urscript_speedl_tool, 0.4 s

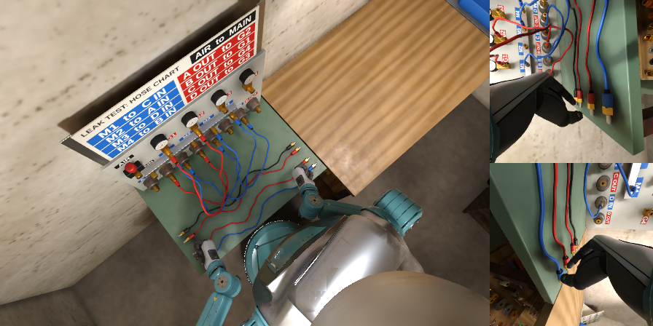R 258 1214 280, 53 71 47, -65 -2 76, 7, tips 15 31 124, 16 62 125, 6 44 74. L -180 1193 -36, -67 74 -3, 7 2 -100, 8, tips 15 -30 124, 16 -63 125, 6 -43 74. Base. Camera 2104, 0 97 25, 100 0 0

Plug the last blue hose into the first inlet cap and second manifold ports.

speedl(in_tool([0.000, 0.000, 0.000, 0.00, 0.00, 0.00]), a=5) # right
rq_move(236) # right
set_thumb([0.000, 0.000, 0.000]) # right
set_index([0.000, 0.000, 0.000]) # right
set_middle([0.000, 0.000, 0.000]) # right
speedl(in_tool([0.110, 0.033, -0.054, -0.34, -0.12, -0.49]), a=5) # left
rq_move(233) # left
set_thumb([0.000, 0.000, 0.000]) # left
set_index([0.000, 0.000, 0.000]) # left
set_middle([0.000, 0.000, 0.000]) # left
set_base([0.000, 0.000, 0.000])
